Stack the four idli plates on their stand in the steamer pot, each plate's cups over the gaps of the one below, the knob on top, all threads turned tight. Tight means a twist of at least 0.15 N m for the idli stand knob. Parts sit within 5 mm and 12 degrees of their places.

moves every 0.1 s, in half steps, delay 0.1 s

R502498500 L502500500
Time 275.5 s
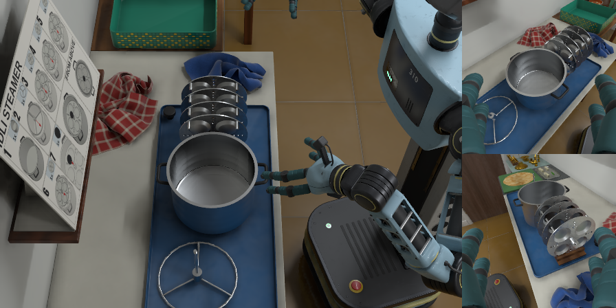C555 R525797579472540413407509534111t519434631i519566631m481566631r481434631e603818621 L531782443438553558571507570112t519566631i519434631m481434631r481566631e614811396

B503503495
B512511481
R501500496 L501500496 B524522463
B535531447
B541537438
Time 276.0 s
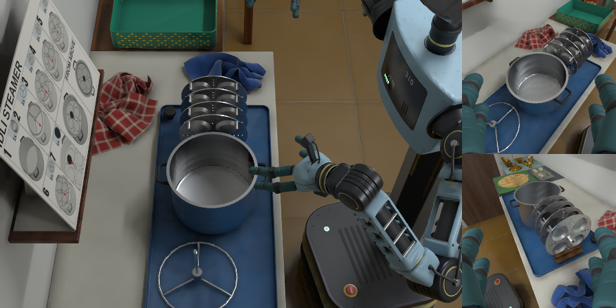C555 R526797579462540417411509545111t519434631i519566631m481566631r481434631e607818613 L516782442445552565578507562112t519566631i519434631m481434631r481566631e597811388

B543538435
R500500502 B541536438
L504496507 B534530447
B524522463
B512511482
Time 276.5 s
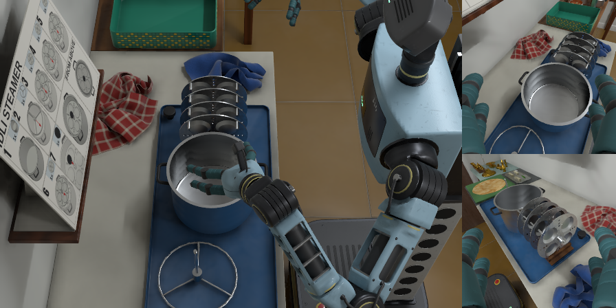C555 R525797576448541425421509561111t519434631i519566631m481566631r481434631e613818595 L491783444458553574589506546112t519566631i519434631m481434631r481566631e558810376

hold
hold
hold
hold
hold
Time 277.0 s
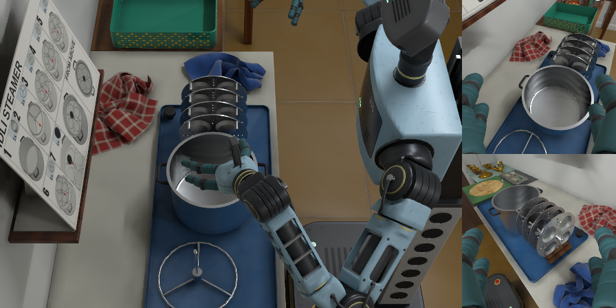C555 R526797577447540425421509561111t519434631i519566631m481566631r481434631e613818594 L491782445458553574589506546112t519566631i519434631m481434631r481566631e557810375

hold
hold
hold
hold
hold
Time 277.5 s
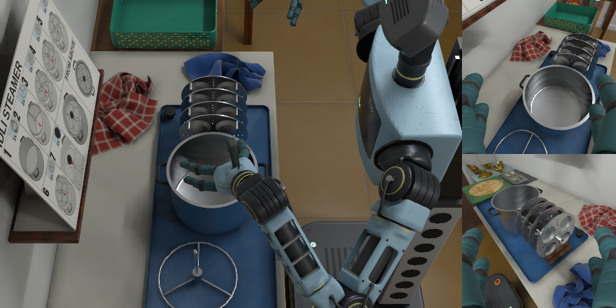C555 R526797577447540425421509561111t519434631i519566631m481566631r481434631e613818594 L492782445458553574589507546112t519566631i519434631m481434631r481566631e557810375

hold
R498500500501500502500
R488502499502500507500
R469506499507500512500
R445512498513500522500
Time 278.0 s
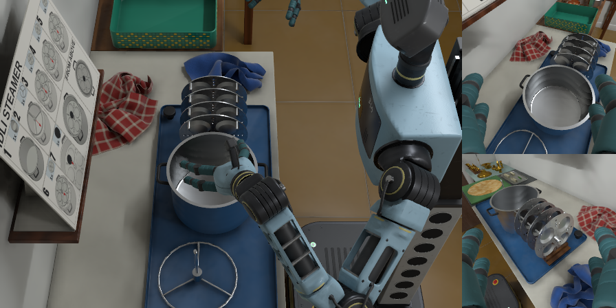C555 R523798577446540426420504560111t519434631i519566631m481566631r481434631e612818594 L492782445458553574589507546112t519566631i519434631m481434631r481566631e557810375

R420520497521500530500
R398526495530498538500
R380532493540498547500
R367538489552498554500
R355542486565496562500
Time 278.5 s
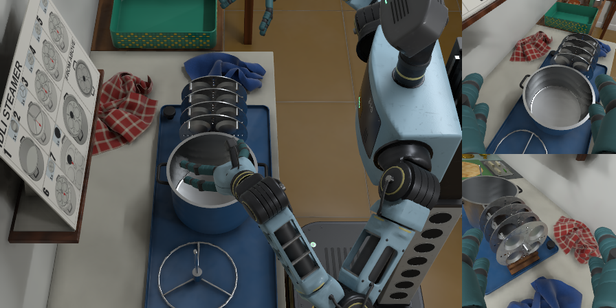C555 R502803576437539433422471556111t519434631i519566631m481566631r481434631e602818598 L491782445458553574588507546112t519566631i519434631m481434631r481566631e557810375

R350548483580494568500
R348550482595492573500
R354550482612488580500
R364546484627482584500e430474515
R377542488642476585500e436466517
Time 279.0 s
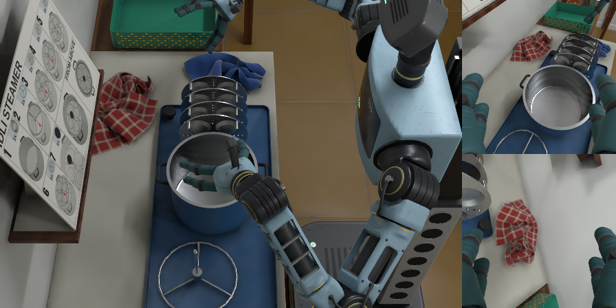C555 R469814573420540454453412506111t519434631i519566631m481566631r481434631e586814602 L491782445458553574588507546112t519566631i519434631m481434631r481566631e557810375

R395536492651472587500e443454521
R417530496661466588500e451448521
R441526498666460587500e462442521
R465526499669456584500e468442519
R485520502669452584500
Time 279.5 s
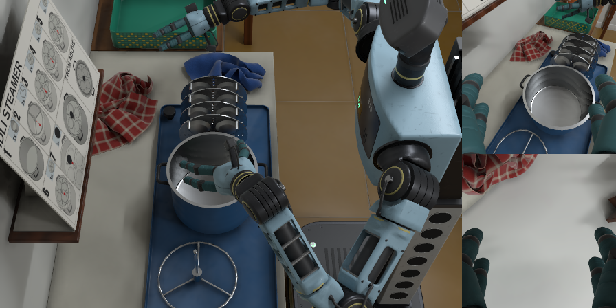C555 R450821572407525471516456411111t519434631i519566631m481566631r481434631e576803606 L491782444458553574588507546112t519566631i519434631m481434631r481566631e557810375

R501502504668448587500
R519486505660442592500e492444515
R543488502649436587500e499444514
R563506503633434579500e503446513
R580526510618436565500e512456511
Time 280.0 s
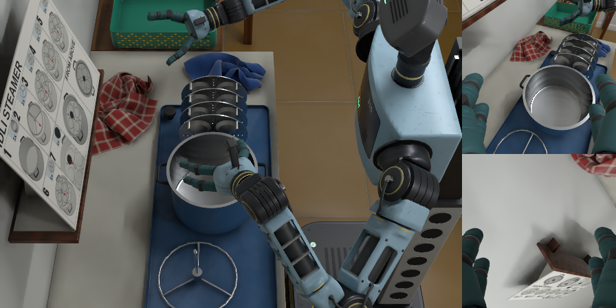C555 R456821572416508447536582455111t519434631i519566631m481566631r481434631e574791610 L491782445458553574589507546112t519566631i519434631m481434631r481566631e557810375

R587540516600438552500e512462509
R588546520583444539500e515470508
R581546522567450529500e511478505
R569540521548460520500
R553530518534470513500
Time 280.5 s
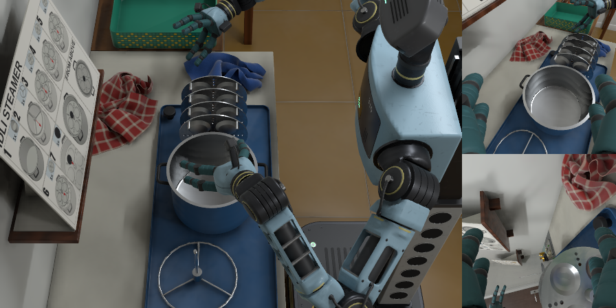C555 R473830576435523427516597516111t519434631i519566631m481566631r481434631e578784611 L491782445458553574589506546112t519566631i519434631m481434631r481566631e557810375

R532518510519482507500
hold
hold
R502498499
hold
hold
